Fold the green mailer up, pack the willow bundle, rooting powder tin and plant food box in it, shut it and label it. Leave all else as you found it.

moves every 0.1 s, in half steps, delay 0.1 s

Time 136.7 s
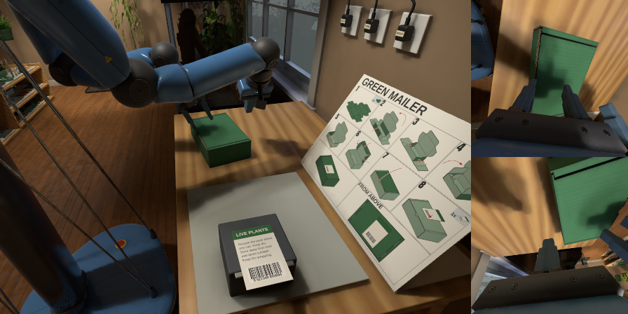C534 R508593443485584553403498475007e444550374 L472599446529595511588469536052e379555448

R500500400511532514500 L528452565489500528500
R501500401511534514500 L529452567489500528494
R499500401508534514500 L528450565490500527500
R499498401509534515504 L524454560491500524500
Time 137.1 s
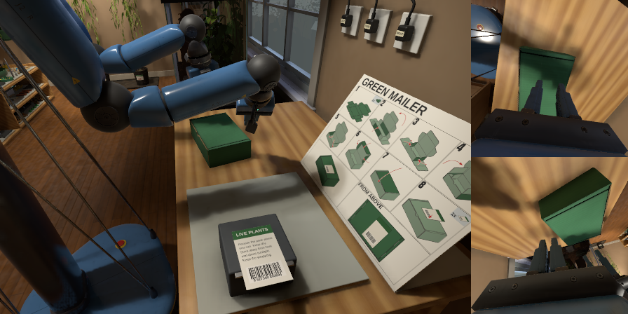C534 R508593423491578561400491497010e437554365 L478589458511599504592488537028e393550452

R500498400509536515500 L514472536494500513500
R499500398509536515500 L504490511
R496500397510536517500 L500498500501500502500
R496498400512538516505 L499498498
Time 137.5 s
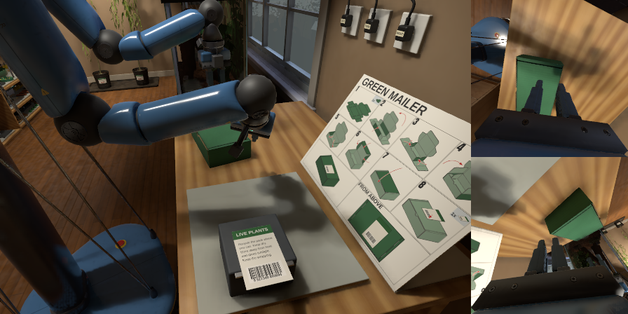C534 R507592400500573568405479523014e428557358 L481583467500600500593500537028e404543457

R496500400511538514500
R497500399512538516500
R497500399514538515500
R497500399514538515504
